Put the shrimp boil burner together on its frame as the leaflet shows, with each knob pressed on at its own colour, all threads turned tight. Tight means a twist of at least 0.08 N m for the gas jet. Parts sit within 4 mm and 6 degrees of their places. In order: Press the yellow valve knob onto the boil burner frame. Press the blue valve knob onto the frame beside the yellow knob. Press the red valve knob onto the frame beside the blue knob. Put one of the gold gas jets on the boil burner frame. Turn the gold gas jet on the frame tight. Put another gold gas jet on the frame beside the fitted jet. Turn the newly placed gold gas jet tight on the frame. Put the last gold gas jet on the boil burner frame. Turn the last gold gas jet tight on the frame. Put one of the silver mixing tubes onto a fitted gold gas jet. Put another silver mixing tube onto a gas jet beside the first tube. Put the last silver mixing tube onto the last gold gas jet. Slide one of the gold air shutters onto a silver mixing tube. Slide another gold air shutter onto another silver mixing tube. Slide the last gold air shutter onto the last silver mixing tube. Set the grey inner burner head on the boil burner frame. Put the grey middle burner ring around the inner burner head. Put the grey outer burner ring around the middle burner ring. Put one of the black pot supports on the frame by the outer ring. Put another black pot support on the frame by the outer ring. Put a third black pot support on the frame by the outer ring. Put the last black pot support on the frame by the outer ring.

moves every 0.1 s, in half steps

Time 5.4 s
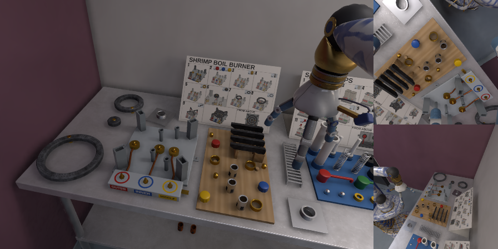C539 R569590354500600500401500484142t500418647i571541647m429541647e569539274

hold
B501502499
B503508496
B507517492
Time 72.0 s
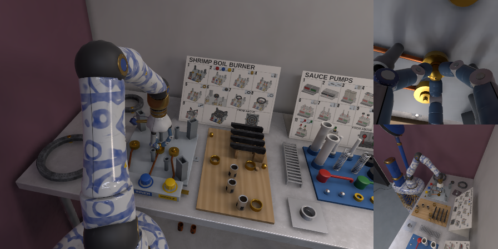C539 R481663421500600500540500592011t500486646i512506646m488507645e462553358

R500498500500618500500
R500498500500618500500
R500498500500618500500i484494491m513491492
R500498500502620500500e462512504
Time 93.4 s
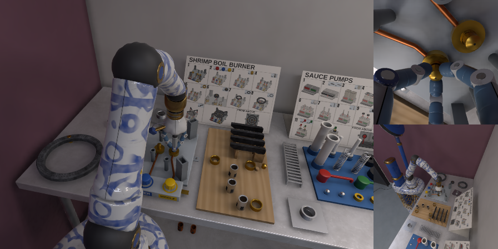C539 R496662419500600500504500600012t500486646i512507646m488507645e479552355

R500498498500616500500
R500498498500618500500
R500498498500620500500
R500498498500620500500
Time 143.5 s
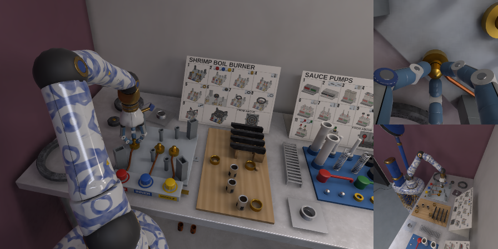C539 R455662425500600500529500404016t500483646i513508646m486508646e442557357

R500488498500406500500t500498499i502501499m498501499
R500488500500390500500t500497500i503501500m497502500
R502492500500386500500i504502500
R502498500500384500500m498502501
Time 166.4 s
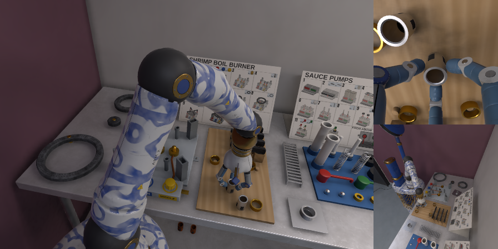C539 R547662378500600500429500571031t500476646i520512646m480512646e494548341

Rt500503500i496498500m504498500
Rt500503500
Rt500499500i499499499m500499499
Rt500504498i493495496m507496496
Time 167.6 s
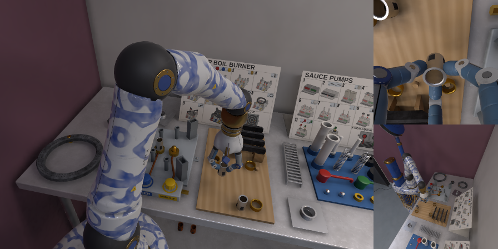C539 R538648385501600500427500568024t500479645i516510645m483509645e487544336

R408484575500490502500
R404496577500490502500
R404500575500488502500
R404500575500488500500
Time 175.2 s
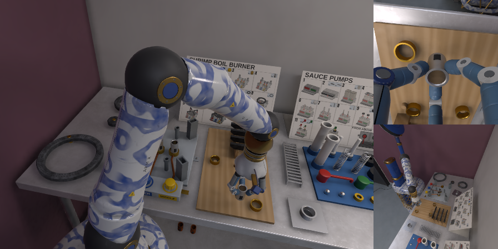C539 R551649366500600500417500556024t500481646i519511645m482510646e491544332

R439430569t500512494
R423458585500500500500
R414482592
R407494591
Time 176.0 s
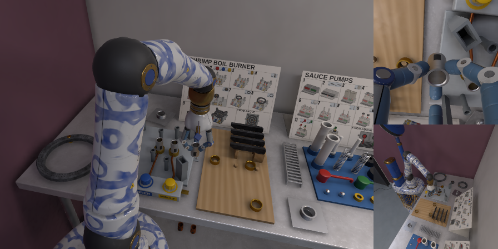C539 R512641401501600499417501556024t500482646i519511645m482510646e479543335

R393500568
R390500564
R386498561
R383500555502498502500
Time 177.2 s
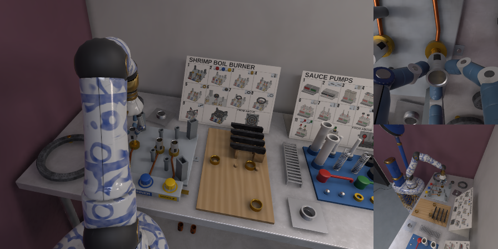C539 R455651426500600500417500556024t500482646i519511645m483511646e464550354

hold
hold
hold
hold
R502504498
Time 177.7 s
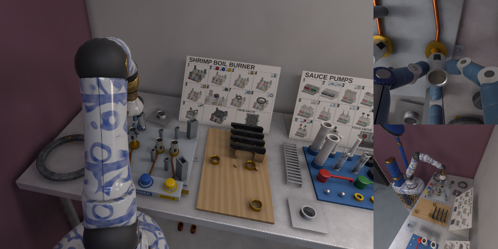C539 R456651426500600500417500556024t500482646i519511645m483511646e464550354

R504508496
R504510496
R502514498
R500520500
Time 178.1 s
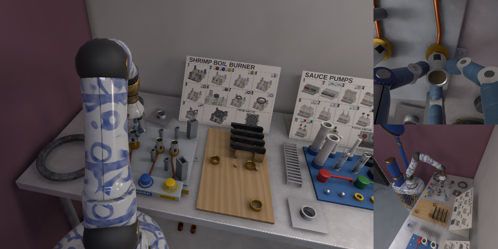C539 R456654425500600500417500556024t500482646i519511645m483511646e464551354

R500526500
R500522500
R500514500
Ri483492492m518493491
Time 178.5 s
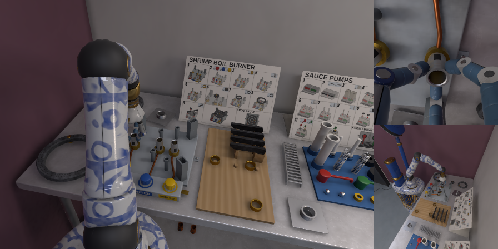C539 R456658425500600500417500556024t500482646i519511645m483511646e464552356

hold
hold
Rt500505498i491496496m509496496
Rt500499500i499500500m500499500
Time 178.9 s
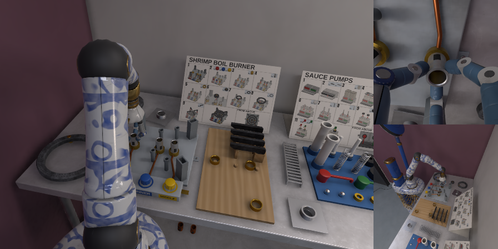C539 R456658425500600500417500556025t500482646i520511646m483511646e464552356

Ri501500500m499500500
R500500500t500499500i501501500m499500500
Rt500499500i501501500m498501500
Rt500498500i502501500m498501500
Rt500493500i504503500m495502500
Rm496502500
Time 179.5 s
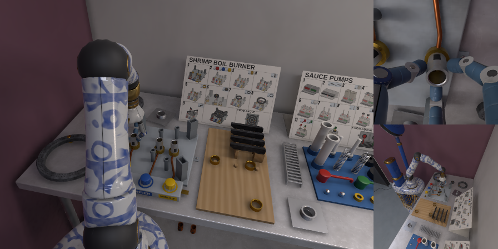C539 R456658425500600500417500556033t500477646i523513646m479513646e464552356

Ri502501500
hold
R504488500
R510466499
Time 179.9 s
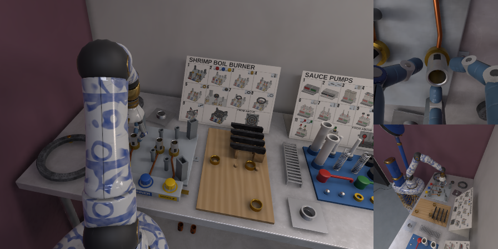C539 R456658425500600500417500556039t500473646i525514646m476514646e464552356

R536454494500506500500
R575460486500512500500
R606476480500516500500
R618488479500520500500
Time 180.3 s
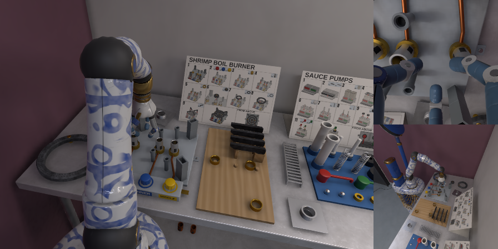C539 R467650423500600500420500560039t500473646i525514646m476514646e469548350

R620496479500524500500
R620498479500528498500
R620498477498528498500
R622500476498528498500
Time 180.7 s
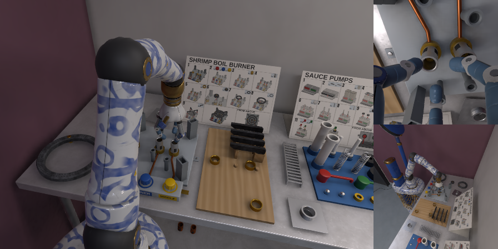C539 R496648418500600500435500576039t500473646i525514646m476514646e476548349

R622502478500528500500
R620502479500526500500
R618508479500524498500
R612520480500520498500
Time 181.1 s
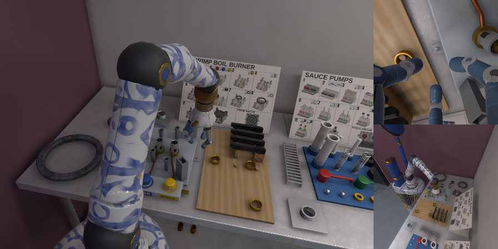C539 R522649414500600500450500587039t500473646i525514646m476514646e485550351

R593530484500514498500
R557536490500508498500
R526530495
R510516497
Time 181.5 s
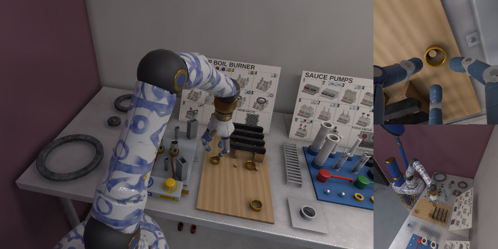C539 R536656411500600499457500590039t500473646i525514646m476514646e491554355

hold
hold
hold
R498514502502500500500t500495500i503502500m496502500
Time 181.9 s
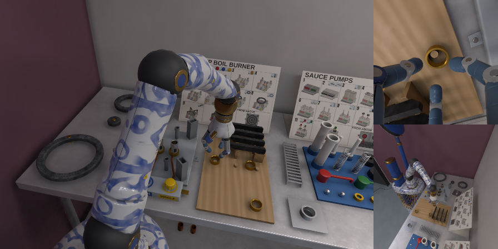C539 R536657411500600500457500590039t500473646i525514646m476514646e492555355

R496532502
R496544500
R496546500e502516520
R498538500
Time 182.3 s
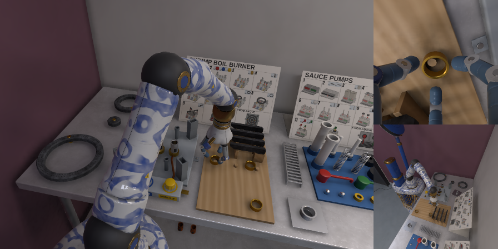C539 R536665411500600500457500590048t500468646i527516646m473516646e493557358

R500524500
R500512498
hold
R500500500
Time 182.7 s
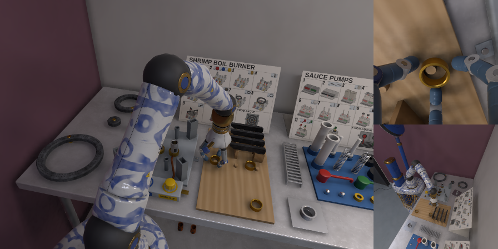C539 R536669411500600500457500590048t500468646i528516646m472516646e493558360

hold
Rt500502500i498499500m502499500
Rt500504500i496498500m504498500
hold
Rt500504500i497498500m504498500
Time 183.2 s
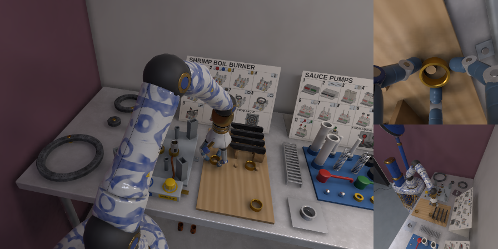C539 R536669411500600500457500590041t500471646i524514646m476514646e493558360

Rt500504500i497498500m504498500
Ri497498500
Rt500503499i495497498m505497498
Rt500507497i490494495m510493495
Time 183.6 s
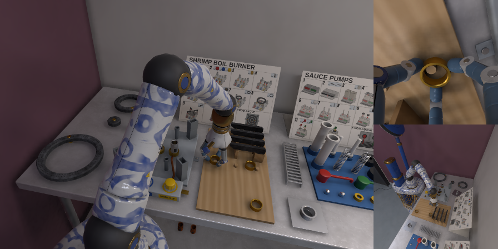C539 R536669411500600500457500590036t500473646i522513646m478513646e493558360

R500496500t500511495i486492493m514491493
R500478500i487493495m513492494
R496456500t500510496
R478432504t500507498i491495497m510494496
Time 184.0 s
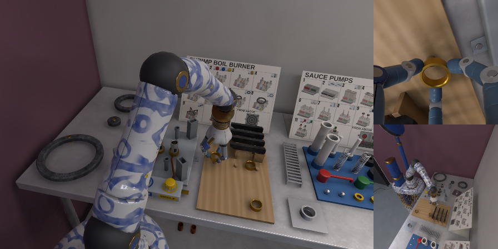C539 R535662411500600501457500590034t500474645i521512646m478512646e492557358

R459416509
R431424512500502500500t500508497i489494495m511494495
R409446516t500510496i488493494m513493494
R394470520498502502500t500512495i486492493m515492493
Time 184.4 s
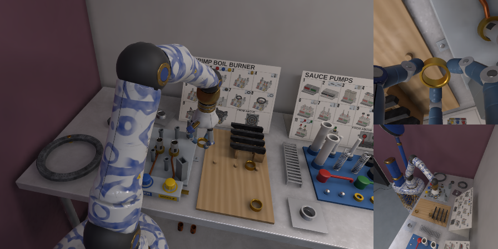C539 R519648414501600501458500591034t500474646i521512645m479512645e483550351

R388488522498502502500i485492493
R386498521500504502500m515491493
R386500521
R392504520
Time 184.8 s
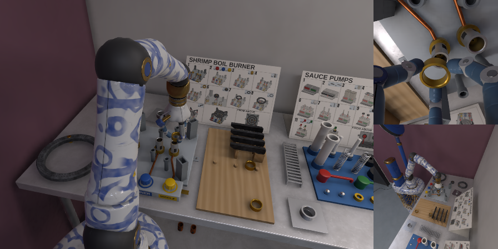C539 R495648419500600501460499592034t500474645i521512645m478512645e475548348

R399510519498502500500
R425518514
R458522507500500502500
R484516502t500509497i488493495m513493495
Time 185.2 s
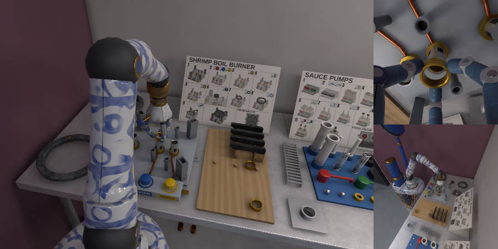C539 R481652421500600500460500592034t500474645i521512645m478512645e470548351

R496506500t500507497i491494496m510495496
hold
hold
R500504500
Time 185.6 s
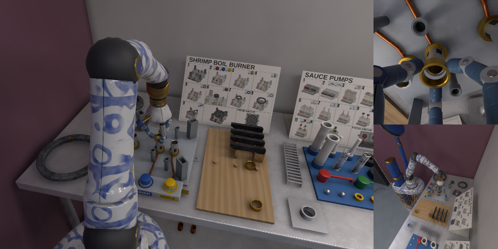C539 R481652421500600500460500592034t500474645i522512645m478512646e470549351

R498508502
R500512502
R500514500
R500520500
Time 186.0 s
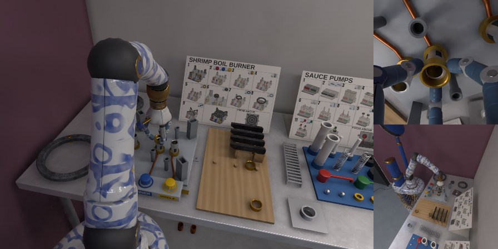C539 R481655421500600500460500592034t500474645i522512645m478512646e470549352

R500524500
R500526500
R500526500
R500528500
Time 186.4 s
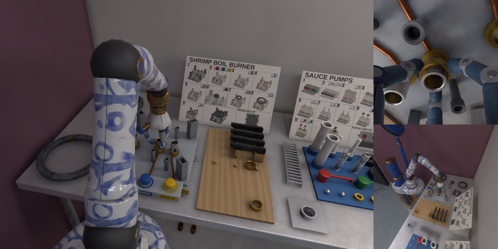C539 R481661421500600500460500592034t500474645i522512645m478512646e470551355

R502526500
R502520500
R500514500
hold
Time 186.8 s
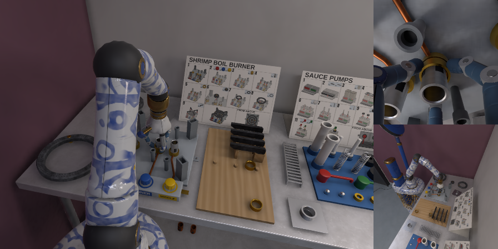C539 R481665421500600500460500592034t500474645i522512645m478512646e471552357

hold
Rt500506498i492496497m508495497
Rt500502499i497499499m503498499
Rt500499500i501500500m499500500
Rt500499500i501500500m499501500
Rt500498500i502501500m499501500
Rt500498500i502501500m498501500
Rt500497500i502501500m498501500
Rt500499500i502501500m498501500
R500496500t500499500i503502500m497502500
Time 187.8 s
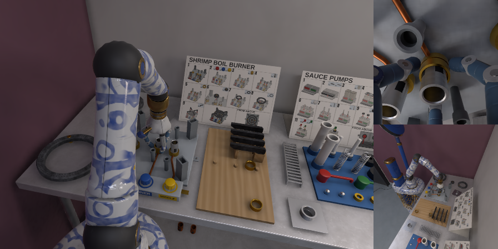C539 R481665421500600500460500592042t500470646i525513646m475514646e471552357

R500476500t500499501i503502501
R504450498t500498501i502502501
R515426488m499501501
R532414478i501501500
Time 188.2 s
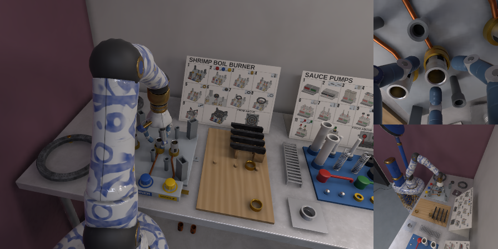C539 R482655421500600501460499592047t500468646i527516647m473516646e471549352

R562432457
R590462438498498500500
R606484426
R608494426498498500500
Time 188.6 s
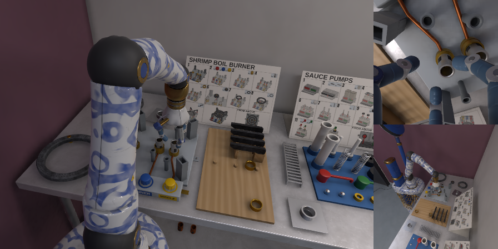C539 R496646411500600501459499591048t500468646i528516646m472516647e475544340

R608500424498496500500
R608500426
R608500426500498498500
R608500426500496498500
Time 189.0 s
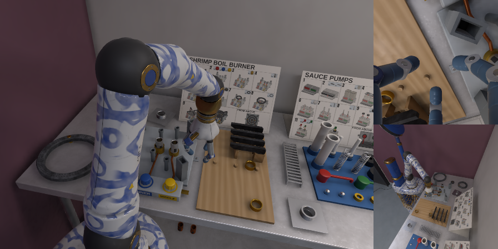C539 R523645393499600501457499590048t500468646i528516646m472516647e480543335

R608500424
R608500426498498498500
R606502426498498498500
R606506426498496498500e540514516
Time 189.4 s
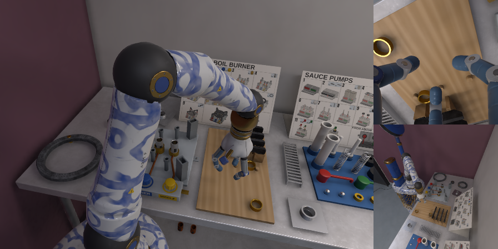C539 R546645377499600501455499589048t500468646i528516646m472516647e488544334

R603522430
R594540437500498498500
R564552457
R532550478
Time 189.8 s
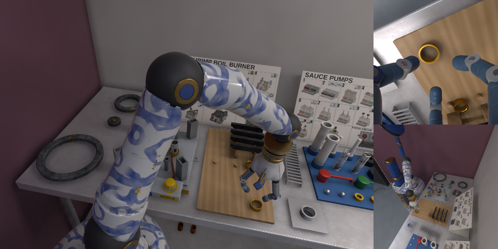C539 R565653364499600500453499588048t500468646i528516646m472516647e499549339

R509532495
hold
hold
hold
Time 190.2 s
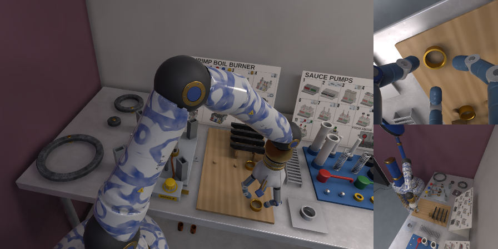C539 R566657363500600500453500589048t500468646i528516646m472516647e501550340

R500516500
R502532500
R502544500
R502546500
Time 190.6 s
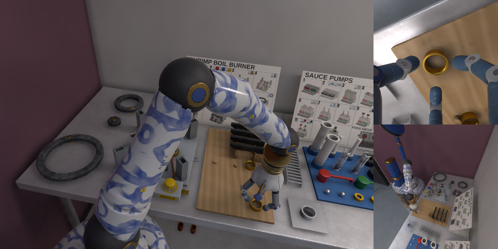C539 R566663363500600500454500589048t500468646i528516646m472516647e503552342

R500538502500500498500
R500526502
R500512500
hold
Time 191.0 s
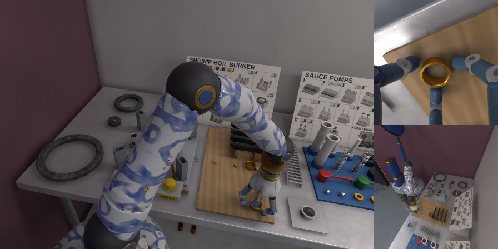C539 R566669363501600500454500589048t500468646i528516646m472516647e506554344

hold
Rt500505500i496498500m505497500
hold
Rt500505500i496498500
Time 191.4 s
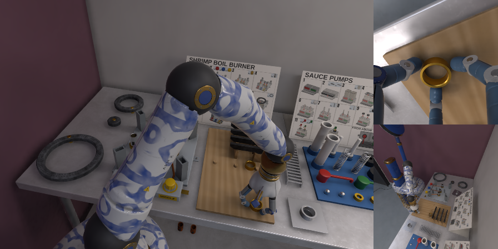C539 R566669363501600500454500589041t500472646i525515646m476514647e506554343

Rt500504500i496498500m504497500
Rt500501500i499499500m501499500
Rt500504498i495497498m506496497
Rt500509496i488493495m513492494
Rt500514494i483490492m518489491
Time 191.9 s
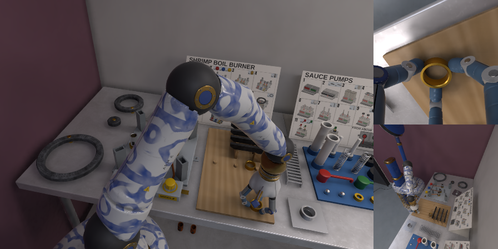C539 R566669363501600500454500589035t500475646i523513646m479512646e506554344

R498486500m517490492
R498462502
R489432509500498500500
R472408523500492500500
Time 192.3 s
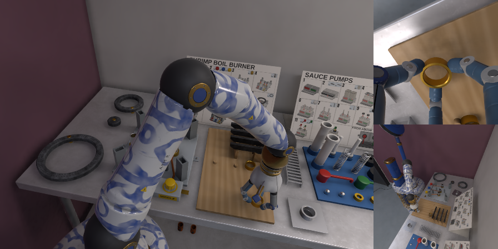C539 R565661364501600500453500588034t500475646i523513646m479512646e502551341

R448410540500486500500
R424430559498482502500
R409458570498480502500
R402478577500476502500
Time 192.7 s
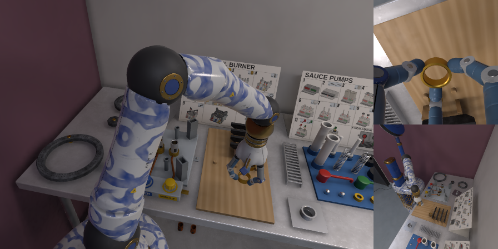C539 R551646375501600500443501582034t500475646i523513646m479512646e490545336

R398492580500474502500
R398498580500474502500
R398500580500472502500
R400498579500472502500
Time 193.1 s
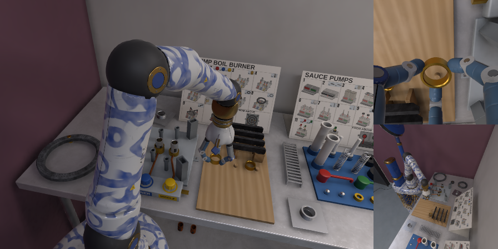C539 R529645392501600500428501569034t500475646i523513646m479512646e483544337

R400500579500474502500
R400500579500476502500
R400506577500478502500
R402514577502480500500
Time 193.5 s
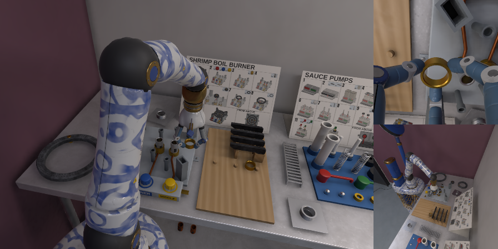C539 R507646409500600499416501555034t500475646i523513646m479512646e479545343

R420524563502486500500
R450534540502492502500e486516538
R478530519
R494516505
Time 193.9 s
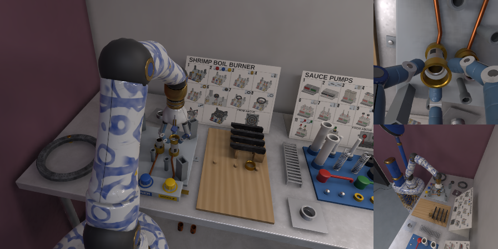C539 R495652418500600500413500549034t500475646i523513646m479512646e476549350

hold
Rm516492493
R500498500
R500500500
